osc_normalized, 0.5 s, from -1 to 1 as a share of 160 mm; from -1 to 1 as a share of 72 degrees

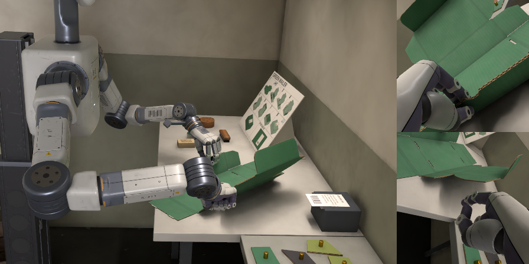R 487 -379 113, 15 12 -98, 41 89 17, 0, tips 32 78 94, 29 110 121, 5 40 64, -10 38 59, -22 38 55. L 511 101 48, 21 -26 -94, -58 74 -34, 0, tips 15 -38 124, 22 -51 126, 5 -51 125, -12 -50 122, -28 -48 109. Base. Camera 348 -1442 745, 7 93 -35, 100 -6 5

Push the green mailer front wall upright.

[0.000, 0.000, 0.000, 0.000, 0.000, 0.000, 1.00, 0.000, 0.000, 0.000, 0.000, 0.000, 0.000, 0.000, 0.000, 0.000, 0.000, 0.000, 0.000, 0.000, 0.000, 0.000, -0.150, -0.211, 0.003, -0.003, 0.002, 0.343, 1.00, 0.000, 0.000, 0.000, 0.000, 0.000, 0.000, 0.000, 0.000, 0.000, 0.000, 0.000, 0.000, 0.000, 0.000, 0.000, 0.000, 0.000, 0.000]
